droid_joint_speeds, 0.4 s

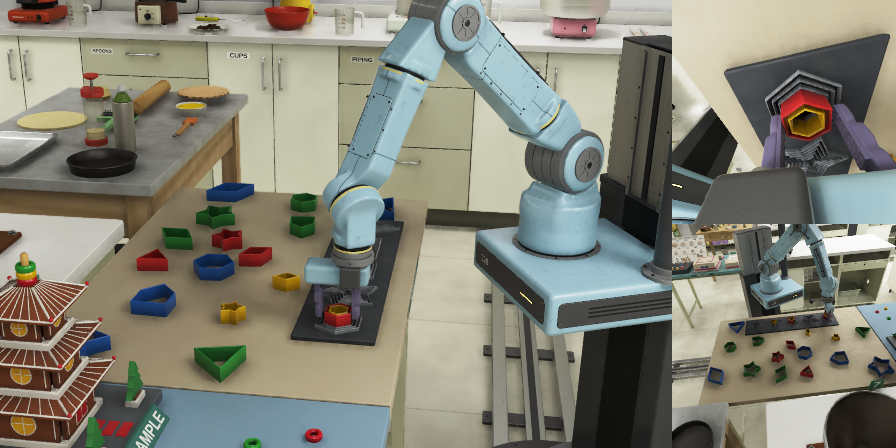R joints -18 42 1 112 -8 30 -56, 513 148 834, 0 0 -100, 92 -40 0, 49. Torso joints 512. Base. Camera 919 1495 1527, -25 -90 -36, -96 27 0

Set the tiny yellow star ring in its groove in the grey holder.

[0.02, -0.10, 0.01, -0.03, -0.05, 0.16, -0.07, 0.32, 0.000, 0.000, 0.000, 0.000]
